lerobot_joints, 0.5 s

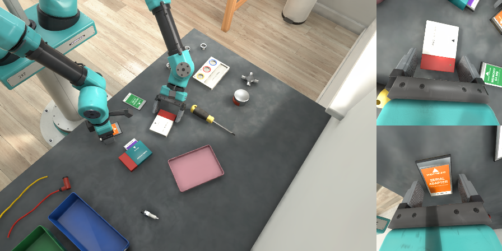R joints -13 50 107 -37 33 -20, 625 -116 812, 0 0 -100, 92 -39 0, 76. L joints -2 59 75 43 39 74, 747 88 823, 22 -71 -67, -95 -30 0, 87. Camera 1104 -303 1708, -26 40 -88, 76 64 7
{"right_j1.pos": -13.2, "right_j2.pos": 50.1, "right_j3.pos": 106.9, "right_j4.pos": -37.2, "right_j5.pos": 33.1, "right_j6.pos": -20.5, "right_grip.pos": 81, "left_j1.pos": -1.6, "left_j2.pos": 58.7, "left_j3.pos": 75.0, "left_j4.pos": 42.9, "left_j5.pos": 39.4, "left_j6.pos": 74.5, "left_grip.pos": 93}

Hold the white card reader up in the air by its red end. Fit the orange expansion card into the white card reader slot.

{"right_j1.pos": -13.2, "right_j2.pos": 50.1, "right_j3.pos": 106.9, "right_j4.pos": -37.1, "right_j5.pos": 33.2, "right_j6.pos": -20.0, "right_grip.pos": 38, "left_j1.pos": -1.6, "left_j2.pos": 58.7, "left_j3.pos": 75.0, "left_j4.pos": 42.9, "left_j5.pos": 39.4, "left_j6.pos": 74.5, "left_grip.pos": 50}
